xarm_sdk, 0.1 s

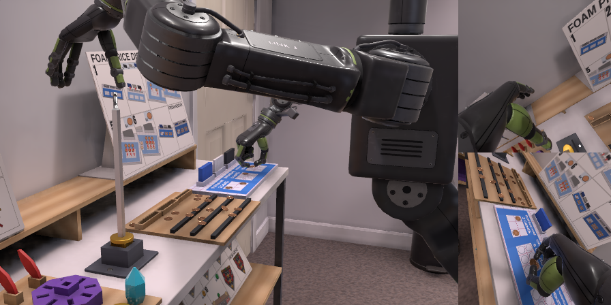R 409 -366 34, -1 0 -100, 76 65 -1, 5, tips 18 32 106, 18 60 108, 7 44 64, -10 42 58, -21 41 52. L 563 189 324, 0 0 -100, -100 0 0, 96, tips 15 12 123, 21 -106 124, 4 -106 125, -13 -107 122, -28 -104 102. Base. Camera 45 958 395, 30 -93 -22, -95 -31 1
right.set_servo_cartesian([409.4, -366.3, 34.3, -179.7, -0.1, 130.8])
right.set_gripper_position(45)
right.move_thumb(17.8, 32.1, 106.5)
right.move_index(18.1, 60.0, 108.4)
right.move_middle(6.7, 44.5, 64.1)
right.move_ring(-9.8, 41.5, 57.9)
right.move_little(-21.4, 40.9, 52.1)
left.set_servo_cartesian([562.9, 189.4, 324.5, 179.9, 0.0, -89.9])
left.set_gripper_position(850)
left.move_thumb(15.0, 12.0, 123.1)
left.move_index(21.1, -105.6, 124.2)
left.move_middle(4.0, -106.2, 125.3)
left.move_ring(-12.6, -106.9, 121.5)
left.move_little(-28.2, -104.4, 102.2)
base.move(0.0, 0.0, 0.0)

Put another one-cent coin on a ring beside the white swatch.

right.set_servo_cartesian([409.9, -373.9, 18.7, -179.6, -0.2, 133.0])
right.set_gripper_position(0)
right.move_thumb(18.3, 35.0, 105.2)
right.move_index(19.1, 54.8, 105.8)
right.move_middle(6.7, 44.6, 64.0)
right.move_ring(-9.9, 41.7, 57.8)
right.move_little(-21.1, 40.9, 52.0)
base.move(-0.1, 0.1, 0.0)
